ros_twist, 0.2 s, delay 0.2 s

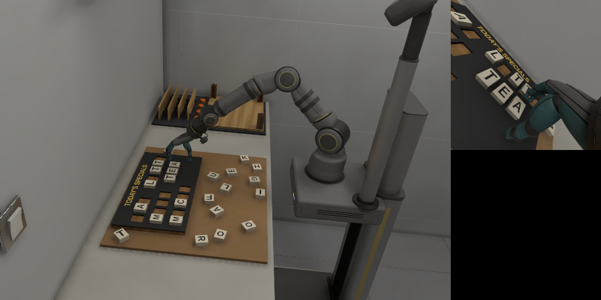R 617 -31 71, 0 2 -100, 100 3 0, 64, tips 13 1 105, 18 77 105, 3 77 105. Base. Camera 394 1312 939, 3 -86 -52, -100 -7 6

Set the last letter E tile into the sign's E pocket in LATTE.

twist: {linear: {x: -0.244, y: -0.010, z: 0.004}, angular: {x: 0.20, y: 0.02, z: 0.29}}
gripper: {position: 0.064}
thumb: {thumb_x: 0.000, thumb_y: 0.000, thumb_z: 0.000}
index: {index_x: 0.000, index_y: 0.000, index_z: 0.000}
middle: {middle_x: 0.000, middle_y: 0.000, middle_z: 0.000}
cmd_vel: {linear: {x: 0.000, y: 0.000}, angular: {z: 0.00}}
